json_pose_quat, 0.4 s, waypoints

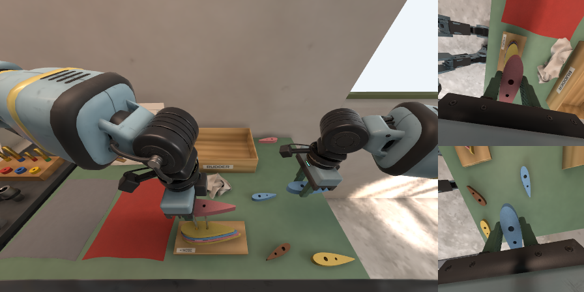R 394 -245 200, 0 0 -100, 100 0 0, 33. L 315 67 245, 0 -1 -100, 100 -1 0, 36. Base. Head 0 43. Camera 160 0 586, 73 0 -68, 0 -100 0
{"right": {"position": [0.394, -0.245, 0.200], "rotation": [0.003, -0.706, -0.708, 0.000], "gripper": 0.033}, "left": {"position": [0.315, 0.067, 0.245], "rotation": [0.003, 0.710, 0.704, -0.003], "gripper": 0.036}, "base": [0.000, 0.000, 0.000], "head": [-0.001, 0.752]}

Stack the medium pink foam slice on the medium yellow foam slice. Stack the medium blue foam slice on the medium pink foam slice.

{"left": {"position": [0.315, 0.067, 0.225], "gripper": 0.035}, "head": [-0.001, 0.749]}
